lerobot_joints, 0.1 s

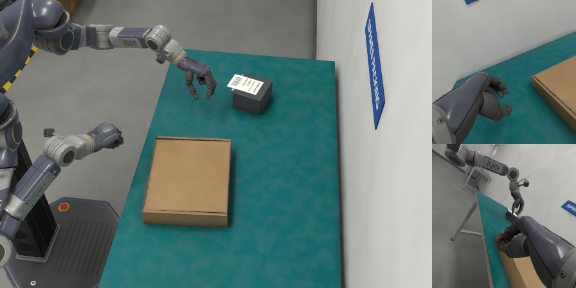R joints 82 45 -115 141 43 -50 0, 299 -11 133, 20 36 -91, 45 79 41, 0, tips 15 42 124, 24 50 126, 6 50 125, -10 41 60, -21 40 55. L joints 72 57 -77 106 53 -57 32, 540 244 136, 21 -32 -93, -98 -3 -21, 24, tips 15 -27 125, 23 -67 126, 6 -66 125, -10 -40 66, -21 -39 60. Torso joints 520. Base. Camera 755 -1046 1295, -9 68 -73, 99 13 0
{"right_j1.pos": 81.5, "right_j2.pos": 45.0, "right_j3.pos": -114.9, "right_j4.pos": 140.7, "right_j5.pos": 43.3, "right_j6.pos": -49.8, "right_j7.pos": 0.1, "right_grip.pos": 0, "right_thumb_x.pos": 15.0, "right_thumb_y.pos": 41.5, "right_thumb_z.pos": 124.4, "right_index_x.pos": 23.5, "right_index_y.pos": 50.3, "right_index_z.pos": 125.5, "right_middle_x.pos": 6.0, "right_middle_y.pos": 49.9, "right_middle_z.pos": 124.9, "right_ring_x.pos": -9.5, "right_ring_y.pos": 41.3, "right_ring_z.pos": 60.4, "right_little_x.pos": -21.4, "right_little_y.pos": 40.1, "right_little_z.pos": 55.3, "left_j1.pos": 72.1, "left_j2.pos": 56.7, "left_j3.pos": -77.2, "left_j4.pos": 106.0, "left_j5.pos": 52.5, "left_j6.pos": -57.5, "left_j7.pos": 32.2, "left_grip.pos": 25, "left_thumb_x.pos": 14.7, "left_thumb_y.pos": -27.1, "left_thumb_z.pos": 124.7, "left_index_x.pos": 23.5, "left_index_y.pos": -66.6, "left_index_z.pos": 125.7, "left_middle_x.pos": 6.0, "left_middle_y.pos": -66.4, "left_middle_z.pos": 124.9, "left_ring_x.pos": -9.6, "left_ring_y.pos": -40.2, "left_ring_z.pos": 66.4, "left_little_x.pos": -21.4, "left_little_y.pos": -39.3, "left_little_z.pos": 59.8, "t1.pos": 520.2, "forward.pos": 0.0, "left.pos": 0.0, "turn_left.pos": 0.0}

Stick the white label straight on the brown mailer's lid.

{"right_j1.pos": 81.5, "right_j2.pos": 45.0, "right_j3.pos": -115.0, "right_j4.pos": 140.6, "right_j5.pos": 43.3, "right_j6.pos": -49.7, "right_j7.pos": 0.0, "right_grip.pos": 0, "right_thumb_x.pos": 15.1, "right_thumb_y.pos": 44.8, "right_thumb_z.pos": 123.6, "right_index_x.pos": 22.7, "right_index_y.pos": 48.4, "right_index_z.pos": 125.1, "right_middle_x.pos": 5.6, "right_middle_y.pos": 47.9, "right_middle_z.pos": 124.6, "right_ring_x.pos": -9.6, "right_ring_y.pos": 41.3, "right_ring_z.pos": 59.9, "right_little_x.pos": -21.1, "right_little_y.pos": 39.9, "right_little_z.pos": 55.9, "left_j1.pos": 79.7, "left_j2.pos": 53.1, "left_j3.pos": -80.0, "left_j4.pos": 102.6, "left_j5.pos": 57.6, "left_j6.pos": -45.0, "left_j7.pos": 16.6, "left_grip.pos": 25, "left_thumb_x.pos": 14.8, "left_thumb_y.pos": -26.9, "left_thumb_z.pos": 124.7, "left_index_x.pos": 23.4, "left_index_y.pos": -66.1, "left_index_z.pos": 125.9, "left_middle_x.pos": 6.0, "left_middle_y.pos": -66.3, "left_middle_z.pos": 124.9, "left_ring_x.pos": -9.6, "left_ring_y.pos": -40.2, "left_ring_z.pos": 66.5, "left_little_x.pos": -21.2, "left_little_y.pos": -39.3, "left_little_z.pos": 60.2, "t1.pos": 520.4, "forward.pos": 0.1, "left.pos": 0.0, "turn_left.pos": 0.0}
